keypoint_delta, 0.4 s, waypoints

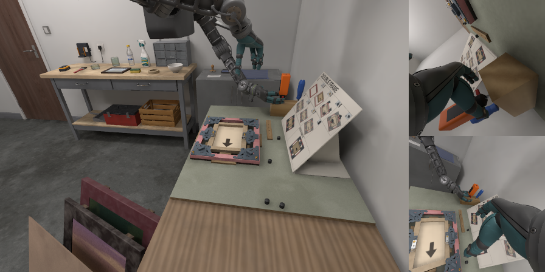R 147 199 786, 0 100 0, 74 0 67, 91, tips 15 -5 124, 23 100 125, 6 102 125, -10 40 66. L 392 434 1087, 98 0 -21, 21 0 98, 79, tips 15 0 125, 23 -94 126, 6 -94 125, -10 -40 66. Base. Camera 1392, -2 52 86, 100 5 0

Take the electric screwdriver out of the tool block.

R560520570509500531491500469t500514500i501488500m500488500r500500500 L470490520501500504499500496t500500500i500500500m500500500r500500499 B500500500
